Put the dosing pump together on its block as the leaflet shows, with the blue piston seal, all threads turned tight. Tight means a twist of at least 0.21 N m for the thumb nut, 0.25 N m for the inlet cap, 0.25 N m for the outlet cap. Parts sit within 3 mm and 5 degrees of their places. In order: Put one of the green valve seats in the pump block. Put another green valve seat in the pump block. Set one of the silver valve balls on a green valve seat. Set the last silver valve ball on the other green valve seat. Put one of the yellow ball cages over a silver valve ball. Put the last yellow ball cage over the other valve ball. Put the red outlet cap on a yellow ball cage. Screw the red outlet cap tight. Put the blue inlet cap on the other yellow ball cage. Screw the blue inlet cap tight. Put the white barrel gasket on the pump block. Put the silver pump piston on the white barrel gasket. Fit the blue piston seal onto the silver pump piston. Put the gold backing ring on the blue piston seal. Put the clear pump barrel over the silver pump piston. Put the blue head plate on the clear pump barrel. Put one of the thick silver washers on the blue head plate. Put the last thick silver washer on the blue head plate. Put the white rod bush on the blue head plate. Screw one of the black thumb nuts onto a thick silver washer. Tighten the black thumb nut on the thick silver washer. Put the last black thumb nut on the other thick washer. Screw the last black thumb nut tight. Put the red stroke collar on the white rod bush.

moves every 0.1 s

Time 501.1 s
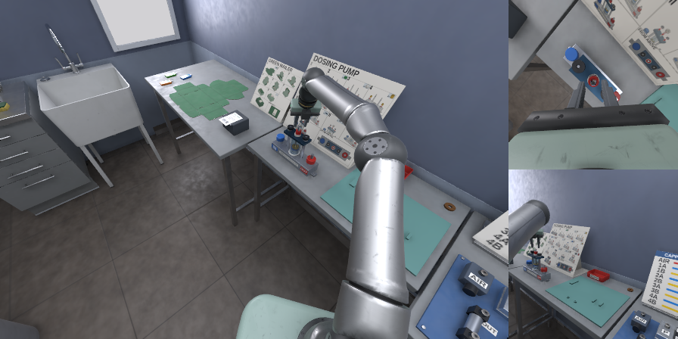C548 R548627434501596528600500496031e567575330

R499458484500500500519e506477487
R500464479
R500473478
R499487481
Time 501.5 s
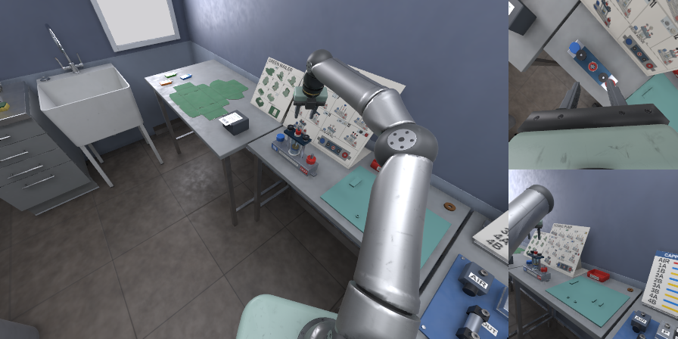C548 R548613426501596528600500496050e571564323

R499501486
R500505493
R500502498
hold
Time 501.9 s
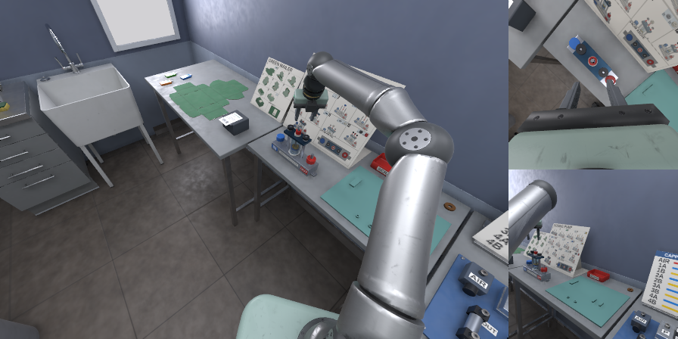C548 R548614422501596528600500496050e574561319

hold
hold
hold
hold
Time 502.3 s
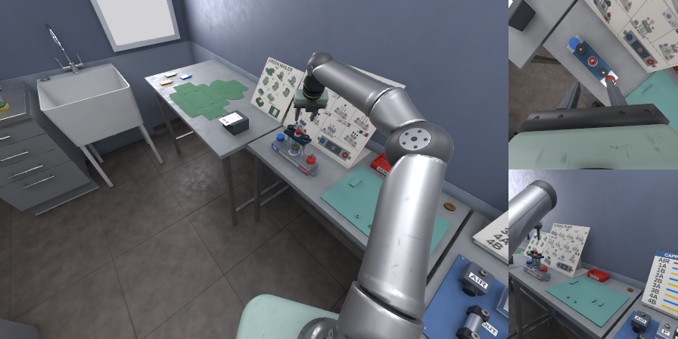C548 R548614422501596528600500496050e573561320

hold
hold
hold
hold
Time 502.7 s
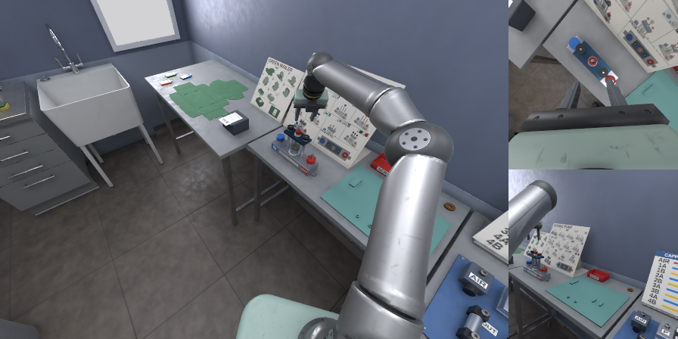C548 R548614422501596528600500496050e573561320

done
